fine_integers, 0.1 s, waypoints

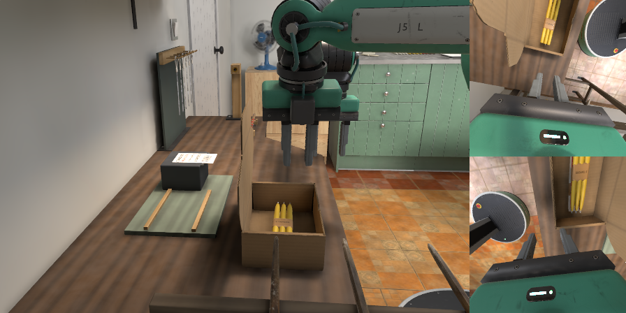R 568 6 172, 0 0 -100, 98 -20 0, 51. L 714 239 249, -5 -17 -98, -98 21 1, 23. Base. Camera 899 810 464, -14 -93 -34, -99 15 -2
56765,612,17248,-24299,-19903,40,5098,71384,23897,24947,18813,-23257,1582,2301,0,0,0

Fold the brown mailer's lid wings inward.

58531,-747,18597,-24222,-19863,119,4680,74469,23253,25002,19493,-22875,1639,2301,-97,-38,3
